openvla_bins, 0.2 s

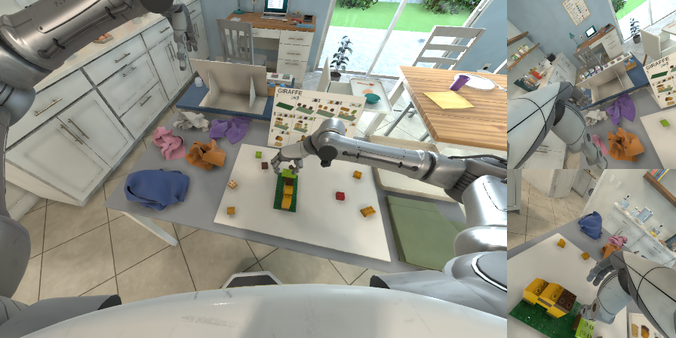R 130 9 716, 0 60 80, -98 -16 12, 46, tips 14 20 134, 26 82 135, 7 82 135, -11 43 68. L -180 -317 494, 0 59 80, 6 80 -59, 104, tips 9 10 133, 25 -112 135, 6 -113 135, -11 -113 131. Base. Camera 725, 0 -59 -80

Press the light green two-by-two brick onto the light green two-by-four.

110 104 152 129 126 126 115 128 128 128 128 128 128 128 128 128 128 128 128 128 128 128 128 128 128 255 128 128 128 128 128 128 128 128 128 128 128 128 128 128 128
